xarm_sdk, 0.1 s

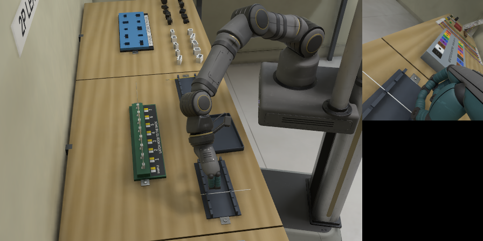R 290 523 850, -11 -3 -99, -28 96 0, 0, tips 15 33 90, 17 42 91, 5 37 58. Base. Camera 259 1247 1647, 12 -77 -63, -99 -16 0
arm.set_servo_cartesian([289.7, 523.2, 850.1, -180.0, -6.7, -163.5])
arm.set_gripper_position(0)
arm.move_thumb(14.8, 33.2, 89.8)
arm.move_index(16.9, 42.5, 91.1)
arm.move_middle(5.2, 37.2, 57.5)
base.move(0.0, 0.0, 0.0)

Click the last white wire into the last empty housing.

arm.set_servo_cartesian([292.5, 524.8, 841.3, -180.0, -6.6, -163.6])
arm.set_gripper_position(6)
arm.move_thumb(14.8, 34.9, 89.1)
arm.move_index(17.1, 41.5, 90.4)
base.move(0.0, -0.1, 0.0)
